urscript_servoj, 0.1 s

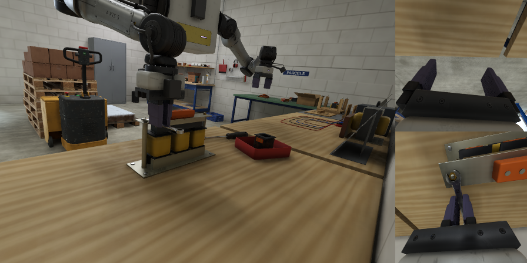R joints 66 52 -87 79 79 -72 17, 560 -389 145, 0 0 -100, -20 98 0, 11. L joints -25 58 13 144 60 -104 39, 250 374 228, 0 0 -100, 0 -100 0, 94. Torso joints 528. Base. Camera 962 -583 252, -77 58 -27, 58 81 10
servoj([1.1593, 0.9026, -1.5183, 1.3732, 1.3733, -1.2598, 0.2936]) # right
rq_move(225) # right
servoj([-0.4421, 1.0106, 0.2185, 2.5090, 1.0466, -1.8120, 0.6864]) # left
rq_move(0) # left
set_torso([0.528])
set_base([0.000, 0.000, 0.0000])

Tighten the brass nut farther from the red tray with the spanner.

servoj([1.1477, 0.9112, -1.4969, 1.3477, 1.3763, -1.2625, 0.4477]) # right
rq_move(255) # right
servoj([-0.4408, 1.0103, 0.2165, 2.5097, 1.0463, -1.8123, 0.6877]) # left
set_base([0.000, 0.000, 0.0002])
